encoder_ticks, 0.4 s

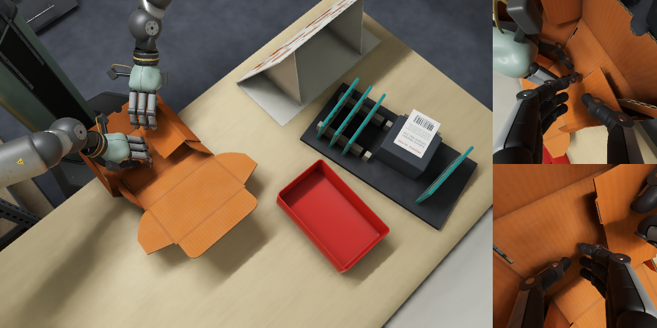R joints 31 70 -83 121 -19 -39 72, 381 -254 846, 39 19 -90, 76 49 43, 12, tips 0 -15 145, 23 15 146, 0 14 146, -23 14 146. L joints 43 21 -81 98 -38 -22 49, 392 -166 906, 5 -70 -71, -5 71 -71, 19, tips 0 20 145, 23 -18 147, 0 -17 147, -23 -17 147. Torso joints 872. Base. Camera 734 -577 1838, -7 34 -94, 98 19 -1
2400,2845,1107,3425,1832,1606,2871,12,0,-15,145,23,15,146,0,14,146,-23,14,146,2537,2285,1124,3166,1617,1796,2601,19,0,20,145,23,-18,147,0,-17,147,-23,-17,147,872,0,0,2048

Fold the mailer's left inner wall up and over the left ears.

2400,2846,1108,3425,1829,1607,2873,26,0,-29,148,23,15,147,0,14,146,-23,14,146,2553,2291,1135,3179,1590,1806,2617,26,0,26,147,23,-18,147,0,-18,147,-23,-18,147,871,0,0,2048
